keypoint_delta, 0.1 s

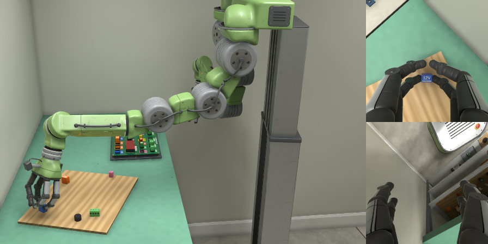R 99 761 2020, 0 100 0, -54 0 -84, 126, tips 18 -74 147, 18 74 147, -18 74 147, -18 -74 147. L -437 746 1176, -25 91 -32, -79 0 61, 4, tips 18 11 143, 18 -9 142, -18 -17 146, -18 17 146. Base. Camera 805, 1 37 93, 100 -2 0

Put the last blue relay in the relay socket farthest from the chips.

R501500500499500501499500501 L518477538489500512501500497t500506503i500491504m500500501r500500501 B500500500
